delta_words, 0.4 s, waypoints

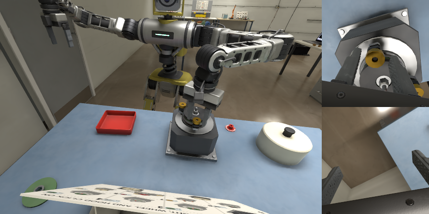R -469 166 757, 0 100 0, 89 0 -45, 110. L 133 325 397, -1 100 1, -80 -1 60, 44. Base. Camera 498, 1 57 82, 100 -2 0

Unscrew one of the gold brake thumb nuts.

R right 0 L right 1 down 7 tipaway 0 B500500500
